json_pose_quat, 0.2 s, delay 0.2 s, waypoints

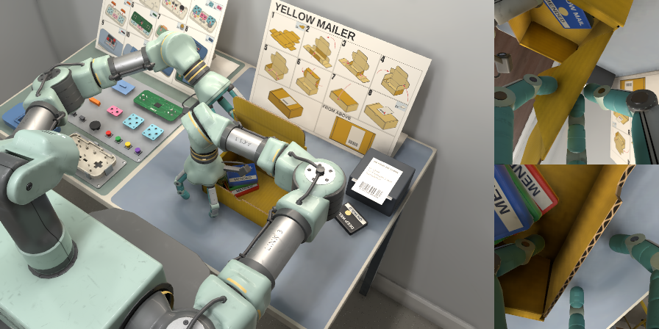R 414 62 20, -6 1 -100, -100 6 6, 77, tips 0 -46 146, 41 23 146, -41 24 146. L 564 52 143, 0 -82 -57, 55 47 -69, 17, tips 0 17 145, 28 -16 146, 0 0 144. Base. Camera -108 -425 1015, 52 36 -78, 57 -82 0
{"right": {"position": [0.414, 0.062, 0.020], "rotation": [0.021, 0.684, -0.728, -0.023], "gripper": 0.077, "thumb": [0.000, -0.046, 0.146], "index": [0.041, 0.023, 0.146], "middle": [-0.041, 0.024, 0.146]}, "left": {"position": [0.564, 0.052, 0.143], "rotation": [0.131, 0.254, 0.849, -0.445], "gripper": 0.017, "thumb": [0.000, 0.017, 0.145], "index": [0.028, -0.016, 0.146], "middle": [0.000, 0.000, 0.144]}, "base": [0.000, 0.000, 0.000]}

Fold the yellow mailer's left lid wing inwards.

{"right": {"position": [0.413, 0.062, 0.010], "rotation": [0.035, 0.685, -0.727, -0.036], "gripper": 0.083, "thumb": [0.000, -0.054, 0.148], "index": [0.041, 0.024, 0.146]}, "left": {"position": [0.564, 0.051, 0.143], "rotation": [0.130, 0.254, 0.849, -0.445], "gripper": 0.003, "thumb": [0.000, 0.003, 0.136], "index": [0.007, -0.004, 0.137], "middle": [0.019, 0.008, 0.128]}, "base": [-0.001, 0.000, 0.000]}
